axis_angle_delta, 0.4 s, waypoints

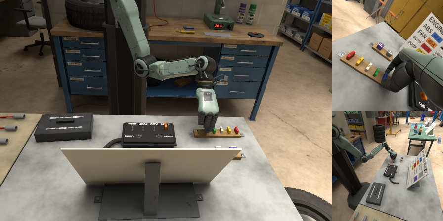R 491 457 46, 0 0 -100, 99 13 0, 12, tips 20 33 148, 21 75 150, 8 53 84, -13 49 74. Camera 1318 279 665, -83 0 -56, -5 100 7

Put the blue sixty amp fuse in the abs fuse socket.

position: 0.3 -1.8 6.6; rotation: 0.26 -0.25 -0.93 0.5; gripper: 0.0; thumb: 0.2 1.9 -0.5; index: 0.3 -1.8 -0.6; middle: 0.0 0.0 -0.7; ring: 0.0 0.1 -0.5
